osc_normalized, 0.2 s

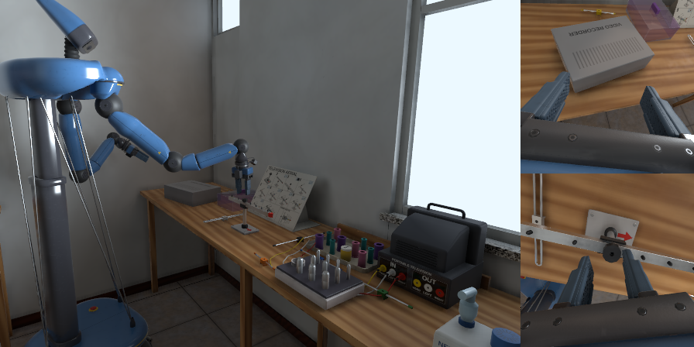R 536 -592 196, 9 1 -100, 15 -99 0, 40. L 503 215 284, 67 -46 -57, -57 -82 0, 94. Base. Camera -625 -1665 578, 76 63 -18, 64 -77 1

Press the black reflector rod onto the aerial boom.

[-0.084, 0.158, 0.070, 0.035, -0.257, -0.024, 0.15, 0.000, 0.000, 0.000, 0.000, 0.000, 0.000, -1.00, 0.000, 0.000, 0.000]
